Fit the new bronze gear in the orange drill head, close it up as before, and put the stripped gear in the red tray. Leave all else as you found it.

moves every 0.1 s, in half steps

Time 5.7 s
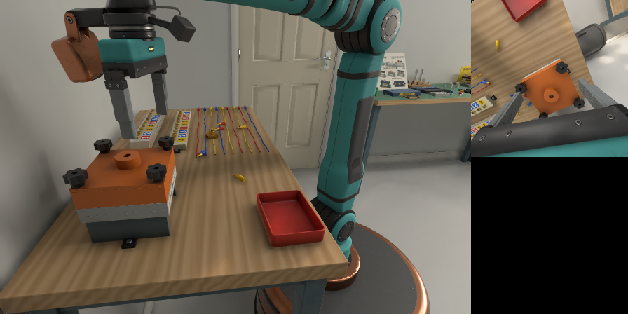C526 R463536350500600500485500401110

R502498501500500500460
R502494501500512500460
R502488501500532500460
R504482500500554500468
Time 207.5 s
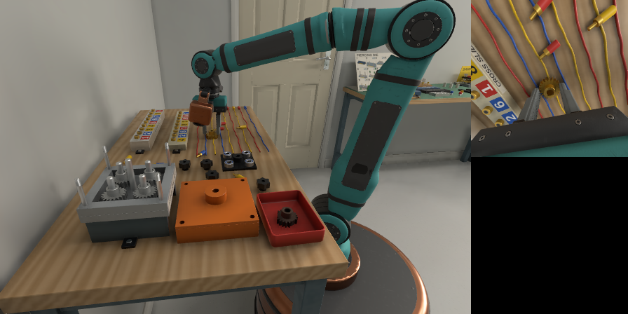C526 R477583461500600500600500492038

hold
R501498498500500500462
hold
hold
hold
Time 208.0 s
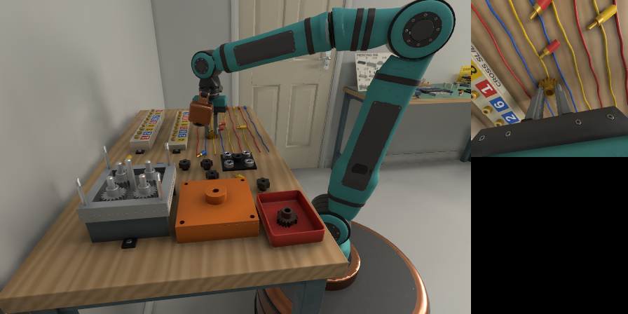C526 R477583461500600500600500492021

R503494499
R503476499
R500452496
R495430474
R486418445500498500500
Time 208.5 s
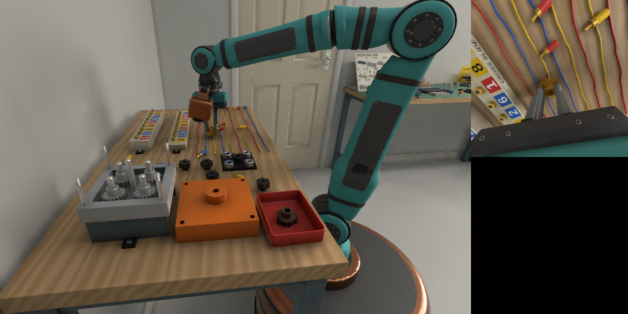C526 R477578460500600500600500492021

R479420411500496500500
R471426388500494500500
R467436371500492500500
R463444362
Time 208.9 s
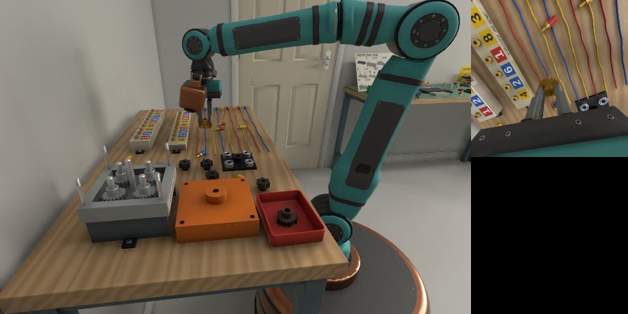C526 R473567446500600501600500495021

R464450357499492502500
R463454355497492501500
R463456355497492501500
R463456355498492499500
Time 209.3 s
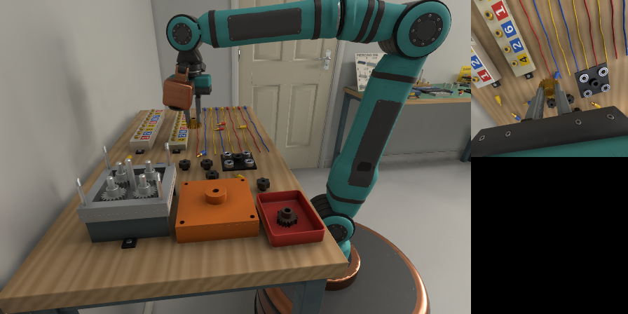C526 R468560424500600501600500499021

R463456355
R463458355499494502500
R463458355499494502500
R463458355499492502500
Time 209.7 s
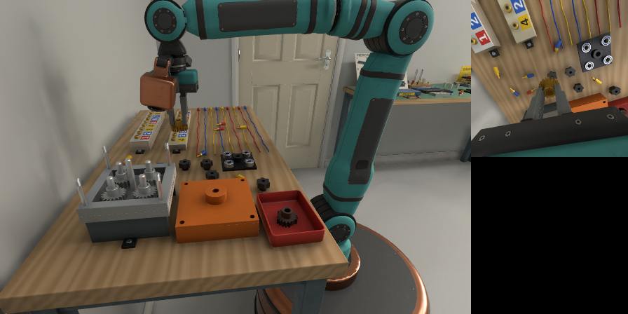C526 R462554402500600501600500502021

R463458355498492499500
R463458355498492499500
R463462355498492499500
R461466354497492501500
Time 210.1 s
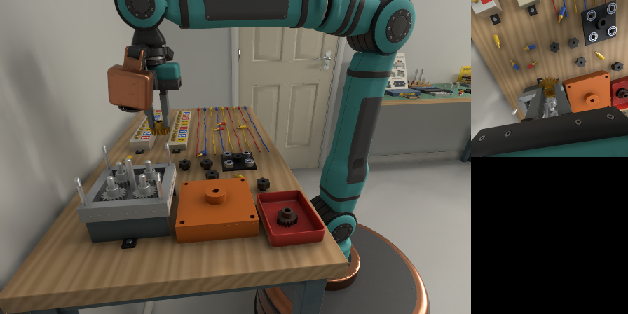C526 R457548383500600501600500506021

R463474355497492501500
R464484360499492502500
R471502388
R481516419500494500500
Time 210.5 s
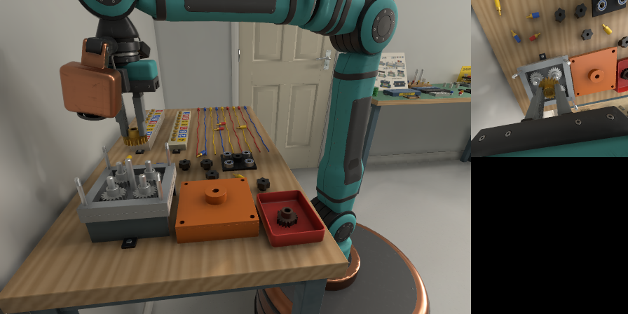C526 R451545362500600501600500510021

R489518456
R495510481
hold
hold
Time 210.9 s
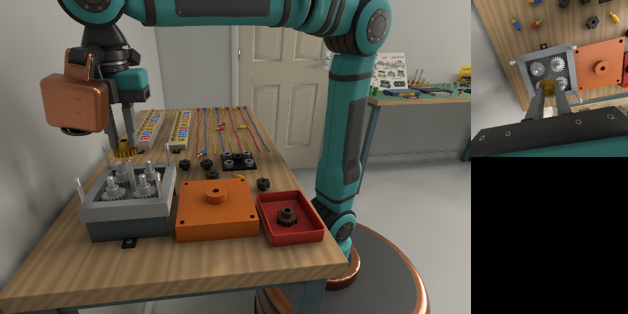C526 R449547354500600500599500512021

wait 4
R502496504
hold
hold
R503504502
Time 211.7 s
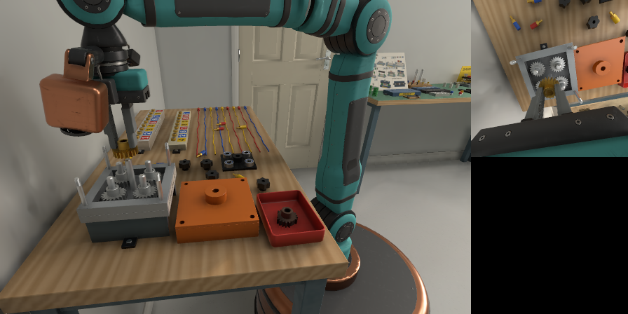C526 R449548354500600500599500512021

R503514502
R503524502
R503530502
R502538501
